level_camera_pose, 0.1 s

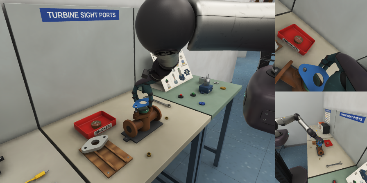R 19 352 693, 0 100 0, -74 0 67, 66, tips 15 4 125, 24 86 126, 7 85 125, -10 43 56, -22 42 51. Base. Camera 505, -1 40 92, 100 1 0
R505588423500600500426500567066t500500500i500500500m500500500r500500500l500500500 B500500500

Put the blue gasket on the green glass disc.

R505589423500600500426500567051t501513500i499494500m500493499r500499500l501499501
